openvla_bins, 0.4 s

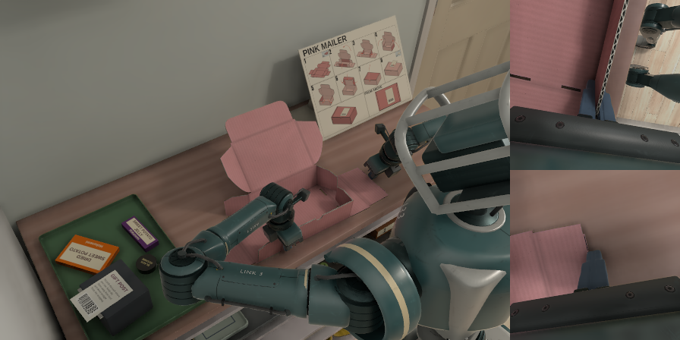R 351 14 1470, -17 42 89, 86 -38 34, 0. L 80 192 1271, 16 61 78, 52 62 -59, 3. Base. Camera 1021, 0 -74 -68

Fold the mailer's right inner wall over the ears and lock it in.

125 118 117 121 119 138 0 128 128 128 128 128 128 0 128 128 128
